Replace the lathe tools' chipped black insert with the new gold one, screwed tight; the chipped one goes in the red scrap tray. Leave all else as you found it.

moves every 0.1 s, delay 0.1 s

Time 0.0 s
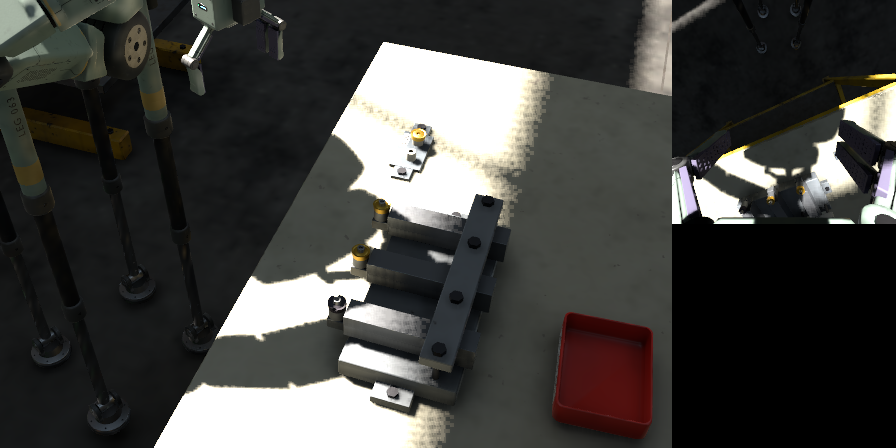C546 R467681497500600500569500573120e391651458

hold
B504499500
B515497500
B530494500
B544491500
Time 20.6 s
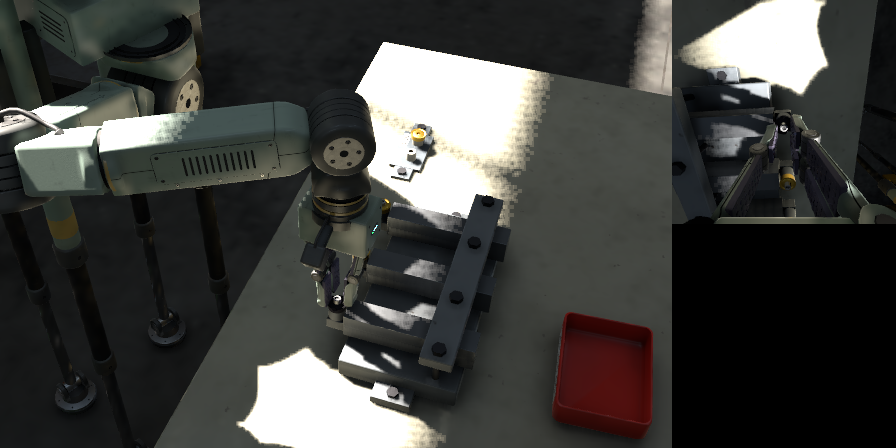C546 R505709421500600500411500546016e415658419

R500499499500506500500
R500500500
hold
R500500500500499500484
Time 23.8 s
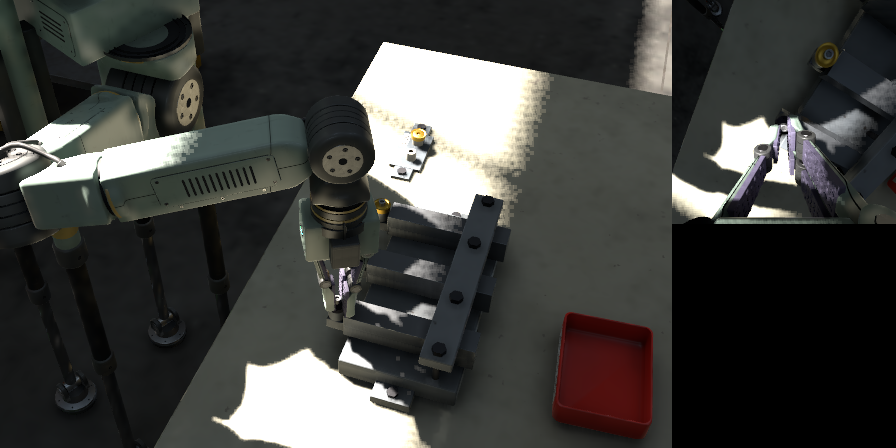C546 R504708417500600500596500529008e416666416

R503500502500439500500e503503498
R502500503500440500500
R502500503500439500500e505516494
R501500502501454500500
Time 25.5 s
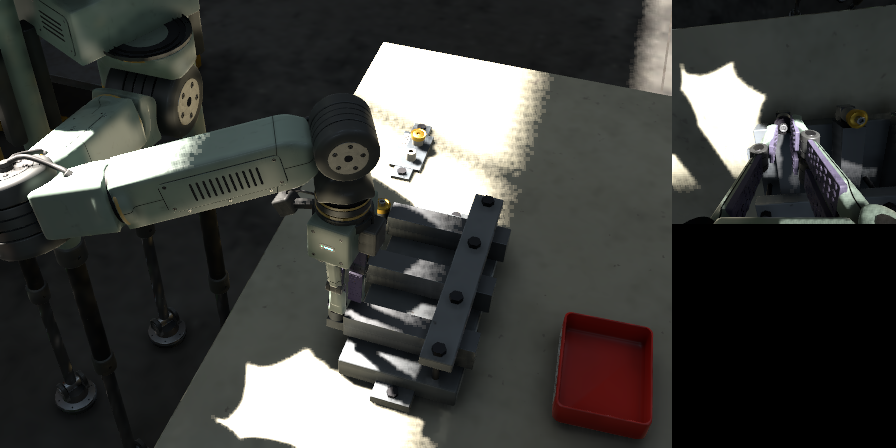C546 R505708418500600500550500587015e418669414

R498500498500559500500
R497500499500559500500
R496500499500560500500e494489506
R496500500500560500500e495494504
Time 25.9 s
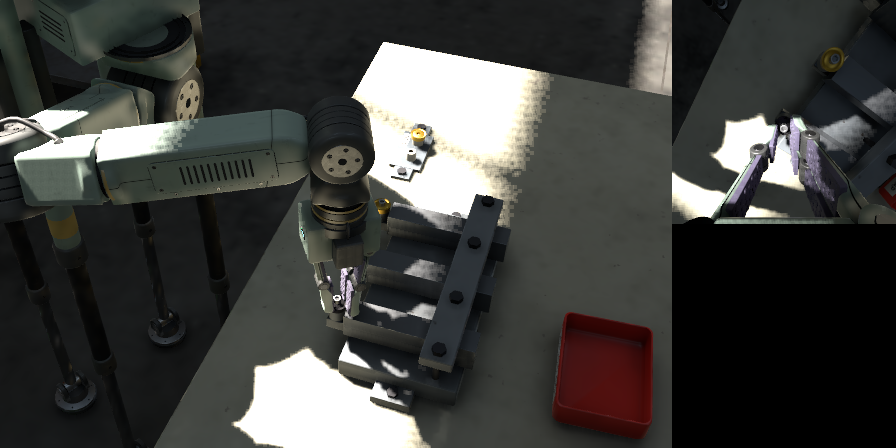C546 R504708417500600500599500516015e415660418

R497500501500560500500e496498502
R497500502499560500500e496497503
R498500502500559500500e497502500
R498500503500559500500e497497502
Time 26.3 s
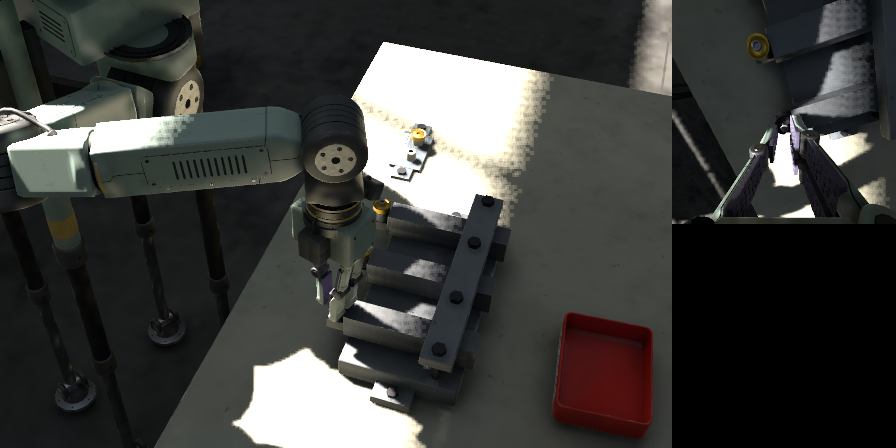C546 R503708418500600499574500432015e413658420

R499500503500559500500e498498501
R499500503500560500500e499497502
R500500503500559500500e500500500
R501500503500559500500e501506497
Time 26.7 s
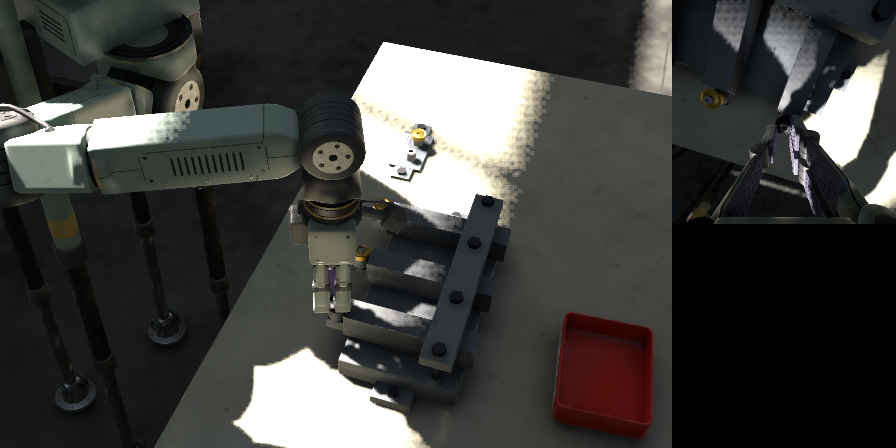C546 R502708419500600500494500400015e412657420

R502500503500560500500e502500499
R502500503500560500500e502501499
R503500502500559500500e502499500
R504500501500560500500e503499500
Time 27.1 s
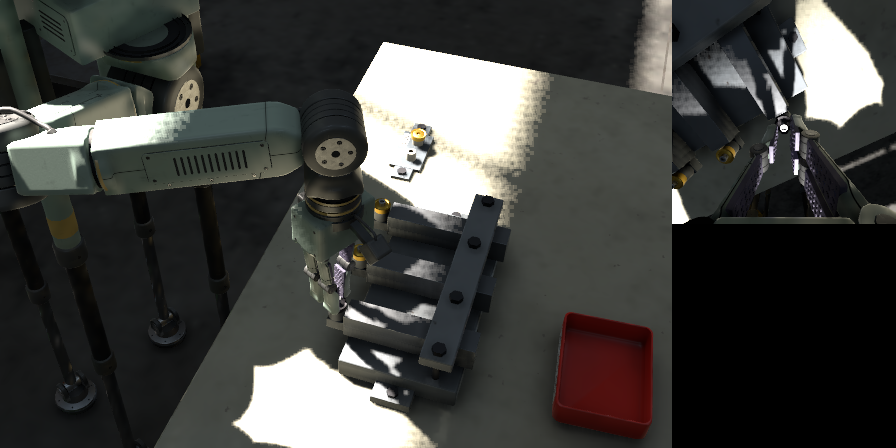C546 R503708420500600500418500443015e413658420

R503500501500559500500e504504497
R503500500500559500500e504502498
R503500499500560500500e504502498
R502500499500546500500
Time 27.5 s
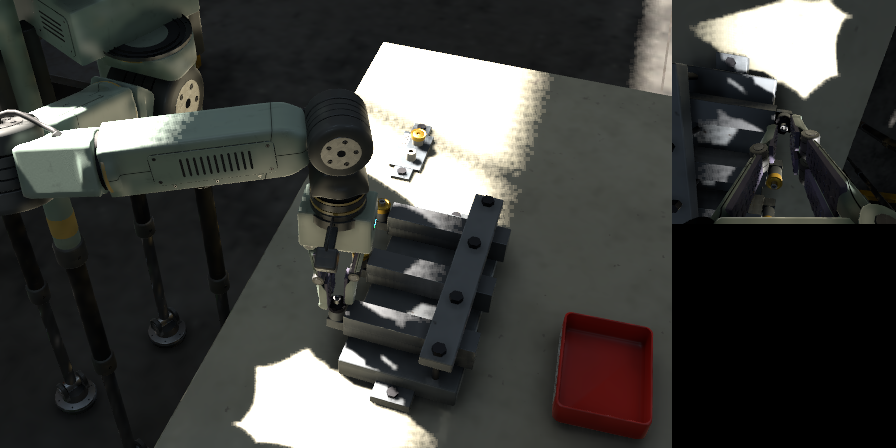C546 R504708421500600500404500527015e414658419

R501500499500523500500
hold
hold
hold
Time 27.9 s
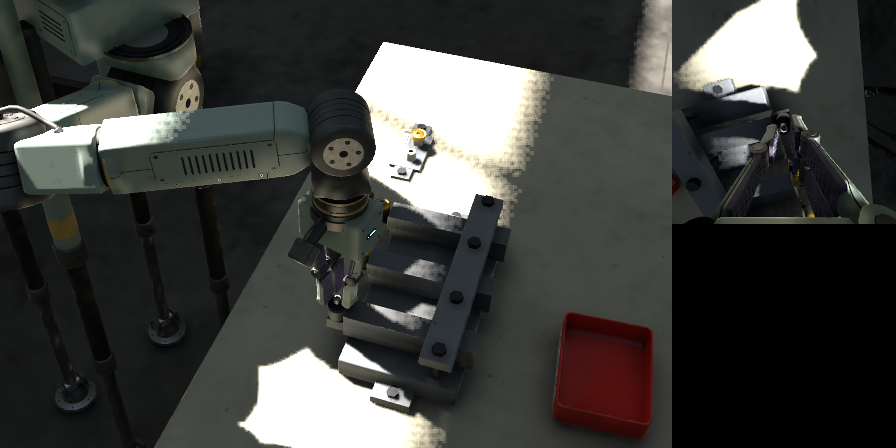C546 R505708420500600500417500556015e415657419

R500500500500500500485
hold
hold
hold
hold
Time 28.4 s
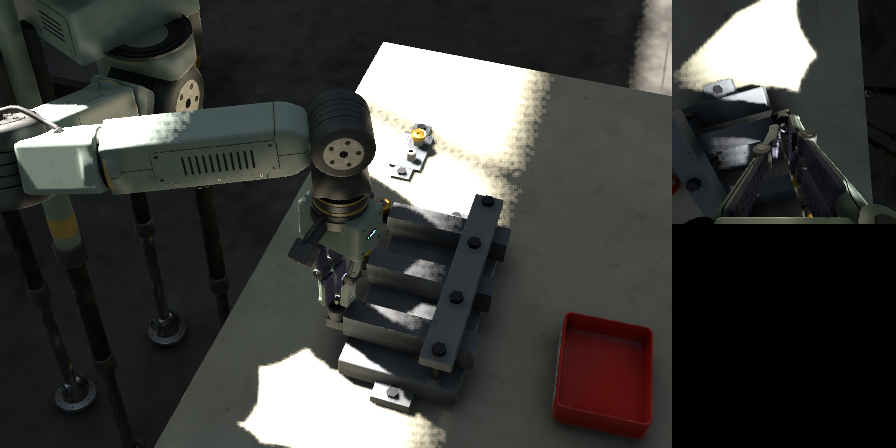C546 R505708420500600500417500556009e415657419

hold
hold
hold
R500500501500491500500
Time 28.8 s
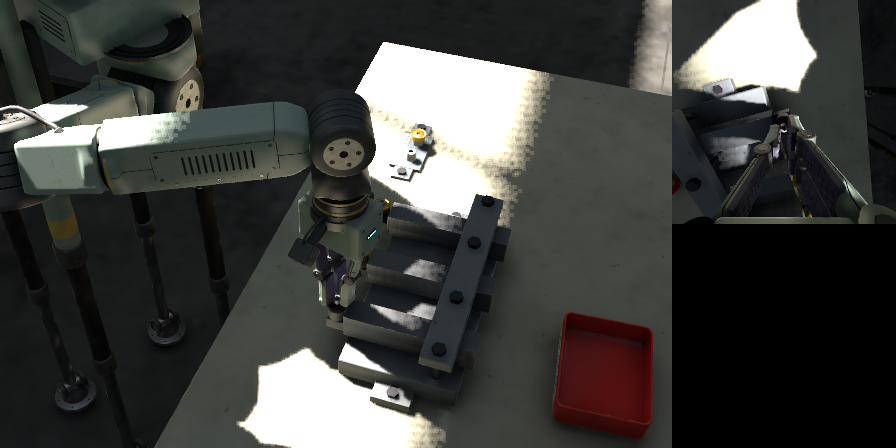C546 R505708420500600500417500556008e415657419

R499500501500474500500
R498500501500458500500
R497500501500447500500e502525490
R497500500500442500500e501522492
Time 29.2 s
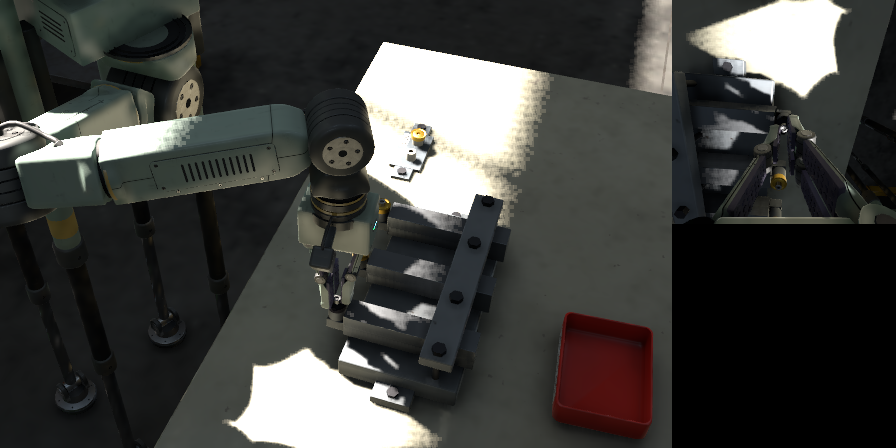C546 R504708421500600500401500514008e415661418

R497500499500440500500e499507498
R497500499500439500500e498504499
R497500498500440500500e498499501
R498500498500441500500e498497502
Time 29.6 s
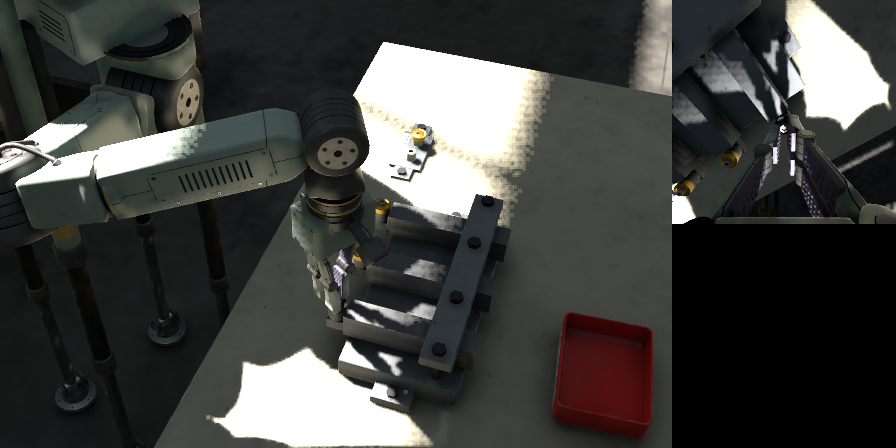C546 R503708420500600500428500431008e415667416

R499500497500441500500e498499501
R499500497500439500500e500501500
R500500497500440500500e501502499
R501500497500441500500e501501499
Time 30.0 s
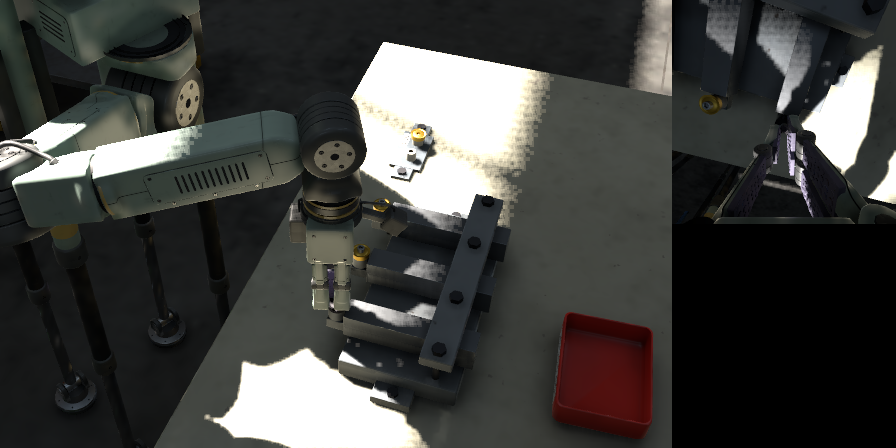C546 R502708419500600500508500400008e414666416

R502500497500441500500e502501499
R502500497500441500500e502499500
R503500498500440500500e503501499
R503500499500439500500e503500499
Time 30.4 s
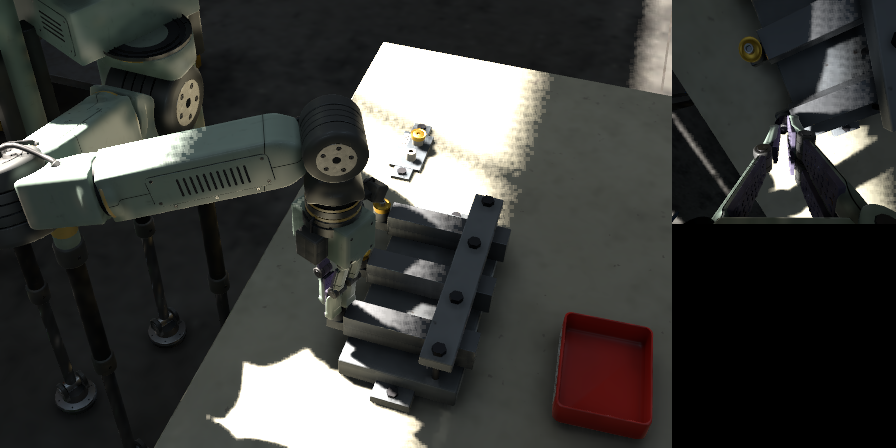C546 R503708418500600500583500444008e414667416

R503500499500441500500e503500499
R504499500500441500500e503498500
R504499501500440500500e504500499
R503499502500439500500e503498500
